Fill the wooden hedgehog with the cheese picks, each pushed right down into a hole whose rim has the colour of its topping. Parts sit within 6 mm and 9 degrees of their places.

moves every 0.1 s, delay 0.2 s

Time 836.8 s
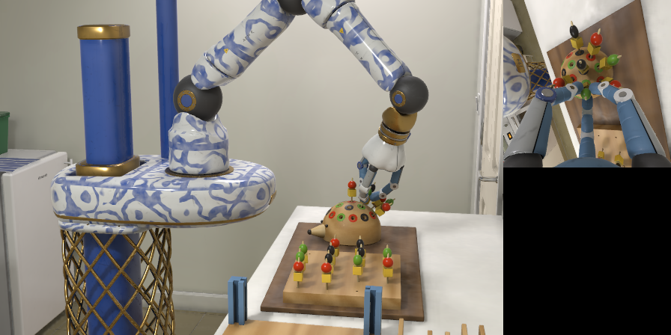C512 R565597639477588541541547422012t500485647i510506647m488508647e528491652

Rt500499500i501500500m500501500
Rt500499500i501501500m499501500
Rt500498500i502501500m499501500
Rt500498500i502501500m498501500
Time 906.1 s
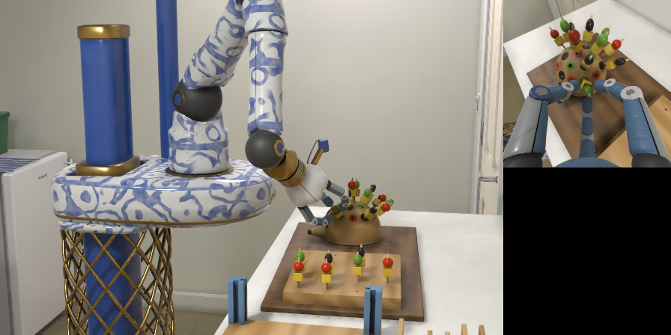C512 R544602628557561555534543417025t500479646i518510646m482511646e507490630

R488486471493502501500
R489486463491502502500
R491488458489501502500
R492490455487501504500
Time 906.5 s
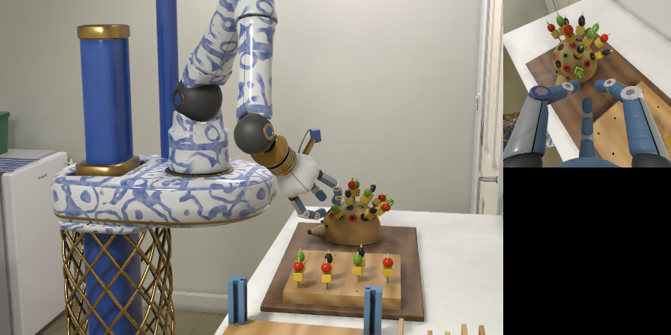C512 R539596616558567548532535412026t500479646i518510646m482511646e502486632

R493492453486501505500
R495493453485500506500
R495495453485500507500
R496496453485500507500
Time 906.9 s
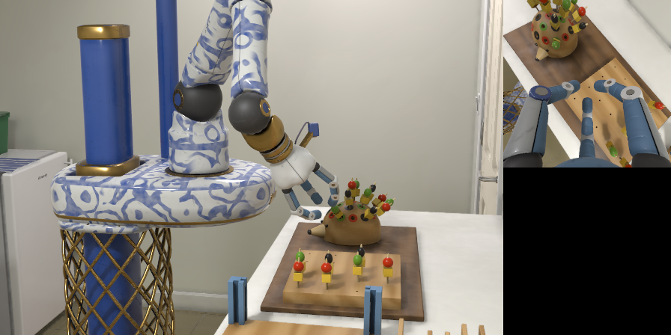C512 R535592598553577535530522407026t500479646i518510646m482511646e501485633

R497498453485500508500
R497501453486501508500
R498503453486501508500
R499507457487501507500e514513493
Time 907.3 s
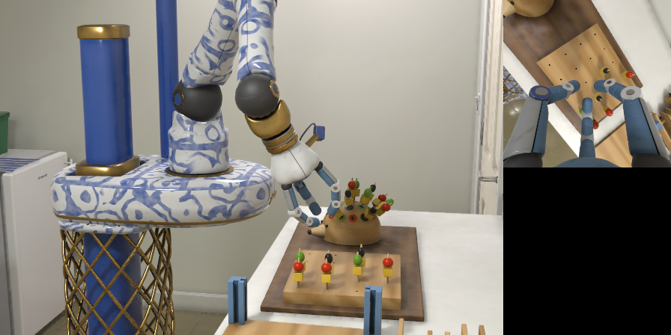C512 R533591574542589515528503404026t500479646i518510646m482511646e503487631

R500511463489501507500
R501513475492501506500
R501512487495500504500
R502511495
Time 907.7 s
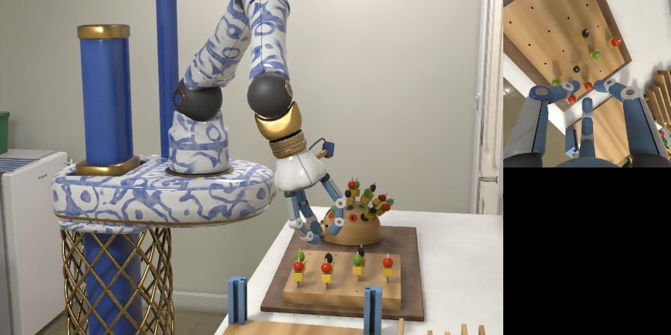C512 R532596558533595501528491404026t500479646i518510646m482511646e508493627

R502509498499500501500
R501507500
R501504500
R501502500
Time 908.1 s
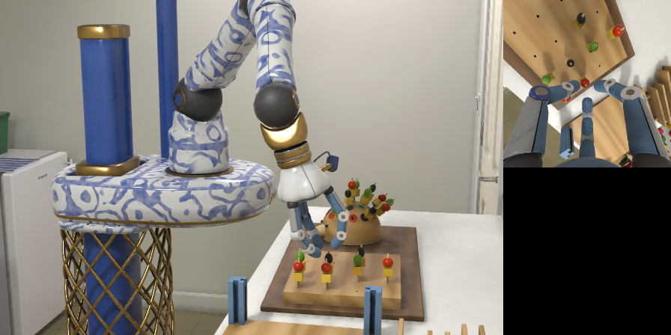C512 R532600556531595499529490405026t500479646i518510646m482511646e510495626

hold
hold
R500500500t500499500i501501500m499500500
R501504500t500498500i502501500m498501500
R501508500
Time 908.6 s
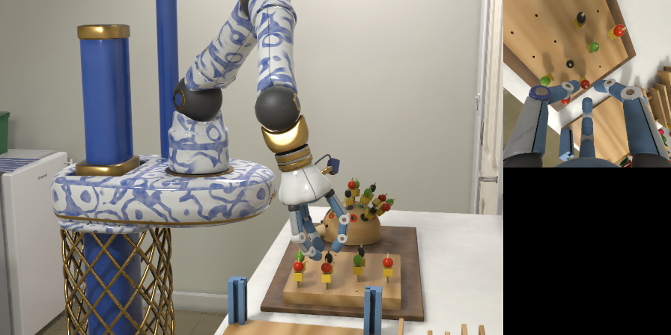C512 R533600556531595499528490405026t500479646i518510646m482511646e510496626

R502514499
R503518499
R503516499
R502511499
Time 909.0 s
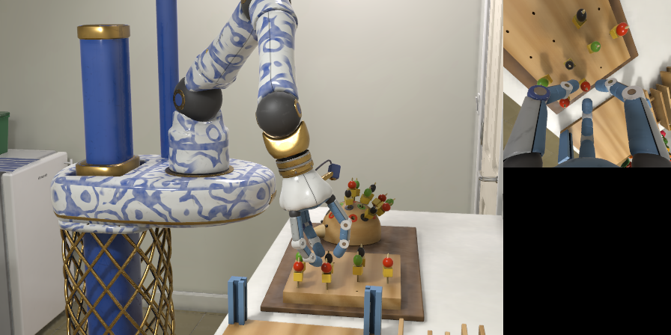C512 R533604556531595499529490405029t500477646i520511646m480512646e511498624

R501507500
R500504500
hold
hold
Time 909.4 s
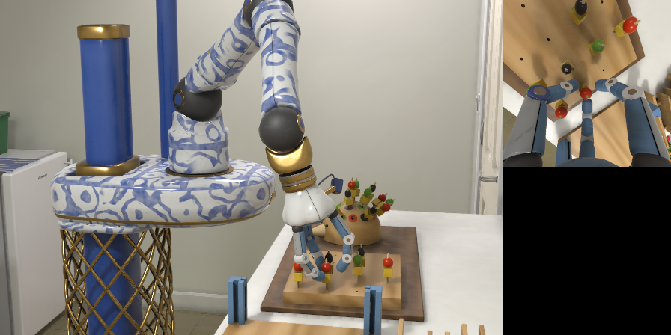C512 R534610556531595499529490405030t500477646i520511646m480512646e512501622

hold
Rt500504500i496498500m504498500
hold
Rt500504500i496498500m504498500
Rt500504500i496498500m504497500
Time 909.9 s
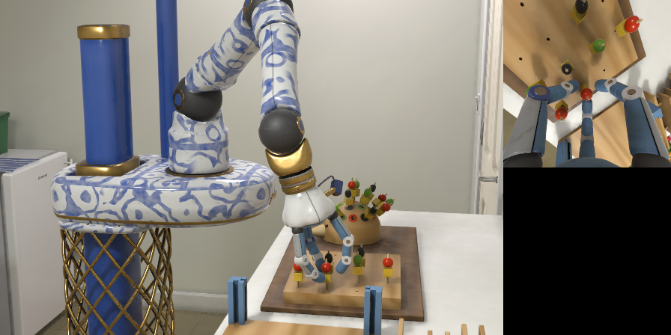C512 R534610556531595499529490405024t500480646i517510646m482511646e512501622

Rt500504500i496498500m504497500
Rt500504500i496497500m504497500
Rt500499500i496497500m500499500
Rt500501500i499499500m501499500
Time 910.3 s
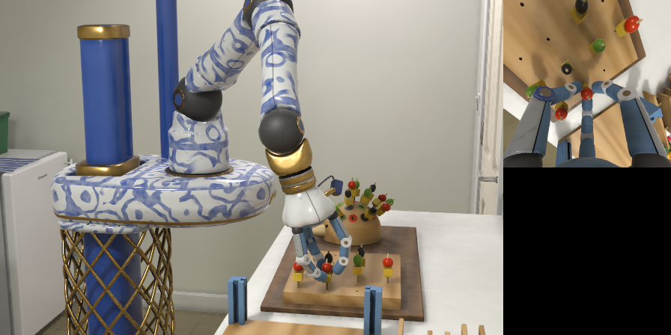C512 R534610556531595499529490405016t500484647i514508647m486509647e512501622

Rt500504498i496498497m506497497
Rt500507497i494497496m508495496
R500497500
R500492500
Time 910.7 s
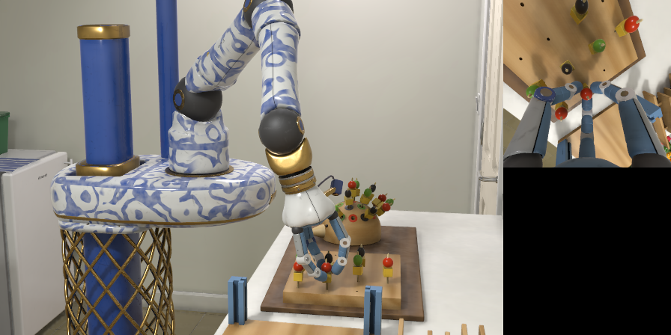C512 R534610556531595499529490405015t500484647i512507646m486508647e512501622

R500487500i495497498
R500481500
R500481500
R501486500
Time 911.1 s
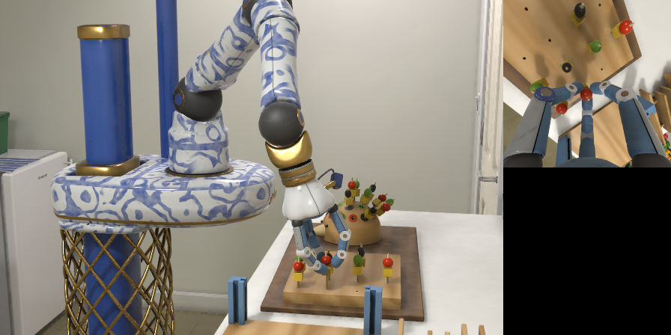C512 R534606555531595499528490405014t500484646i512507646m487508647e511499623

R501492500
R500497500
hold
hold
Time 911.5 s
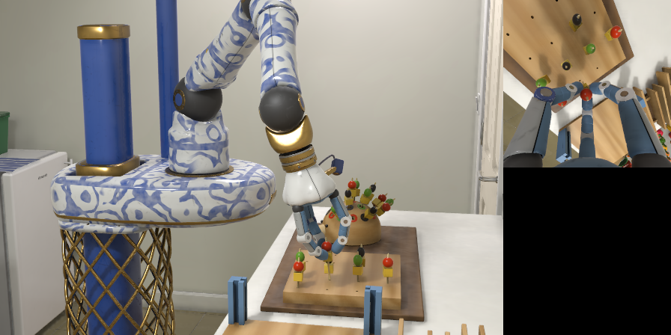C512 R534600555531595499528490405013t500484646i511507646m487508647e510496625

R500495500
R500490501501501499500
R502486504502501498500i496498498m506494496
R503483508503502497500
R506480516506503497500
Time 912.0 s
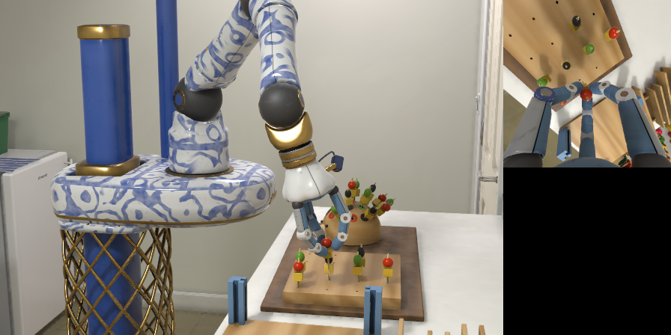C512 R534598556531595499528490404013t500484646i511507646m487508647e510495626

R510477525510503496500
R513479533514503496500
R514484538516503497500
R515489539518504498500
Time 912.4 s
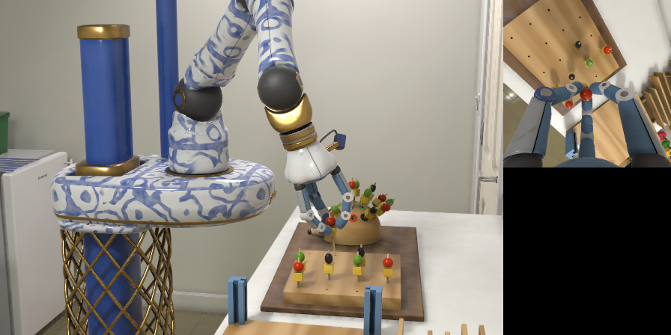C512 R538588565537593508523500403013t500484646i511507646m487508646e508489631

R516493539519504499500e506501504
R515498538519503501500
R514502537518503502500
R512505535518502503500
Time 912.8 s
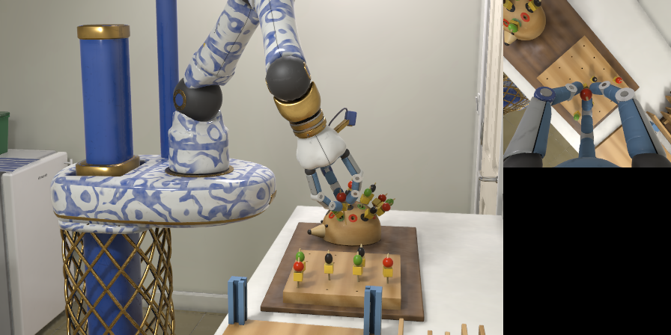C512 R544584580540588527518521404013t500484646i511507646m487508646e508488633

R512507536518502504500
R512511535517502506500
R511513535517502507500
R509516534516501508500i497498499
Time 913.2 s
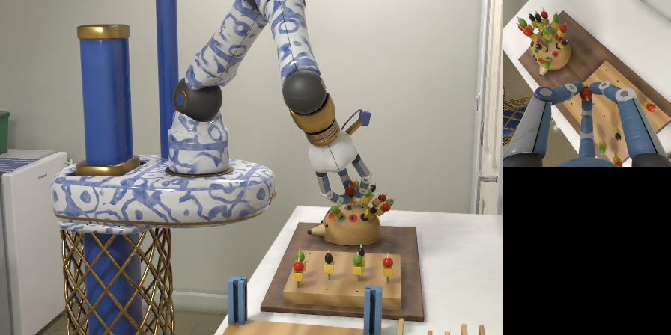C512 R550586596538579547513546412013t500484646i511507646m487508646e512490633

R508518533515501508500
R506519530513500507500
R504518525510500506500
R502514519506500504500
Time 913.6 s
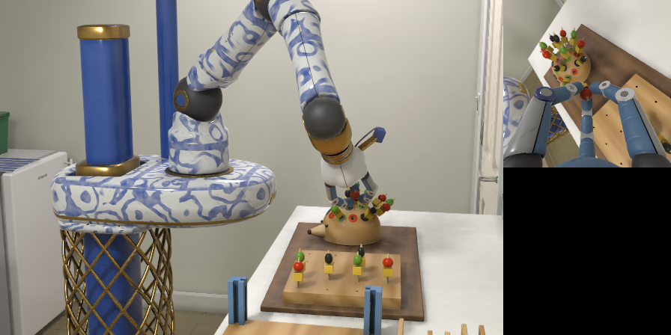C512 R554592612531570565504567426014t500484646i512507646m487508646e518496632

R501510513502500502500
R500506507
R500503504
R500501501500500500500
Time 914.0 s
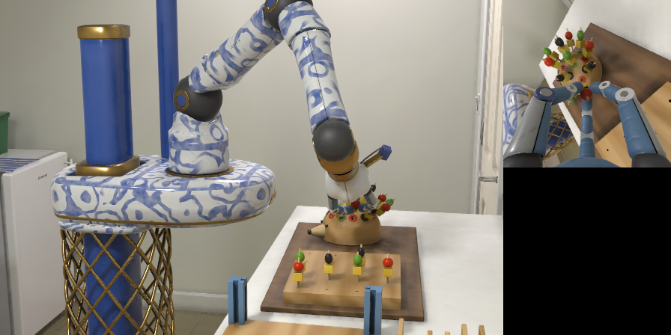C512 R556599621526565572499574433014t500484646i512507646m487508646e522500631

R500500500
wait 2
R500500501
R500501502499502499500
R500502504499503498500
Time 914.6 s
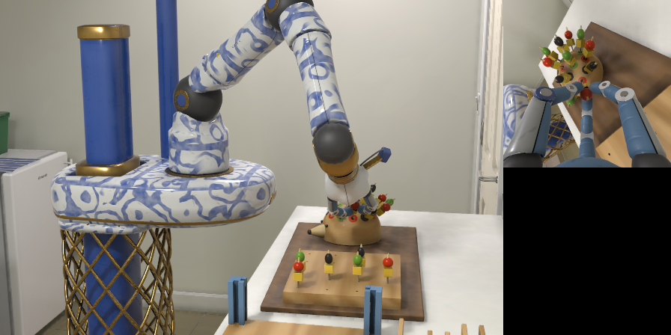C512 R556600622526565572499574433014t500484646i512507646m487508646e522500632

R500503504
R500503504
R500503504
R500503504
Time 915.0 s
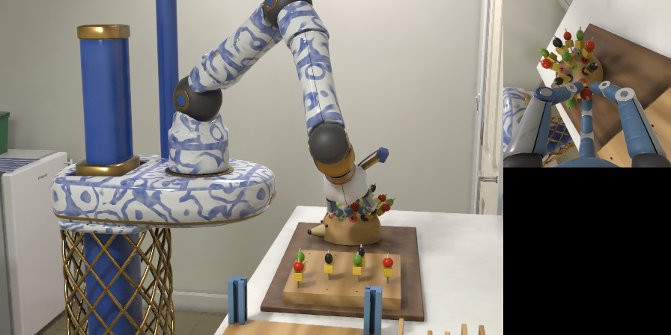C512 R556601623530565570499574433014t500484646i512507646m487508646e522499632

R500503504
R500503504
R500503504e504501503
R500503504
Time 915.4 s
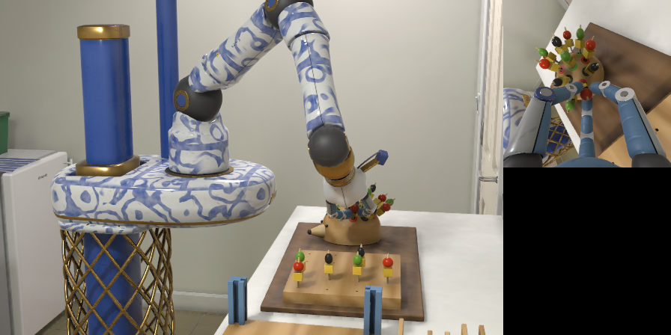C512 R556602625529565570499574433013t500484646i512507646m487508646e522499632

R501503505
R500503504
R500503504
R500503504
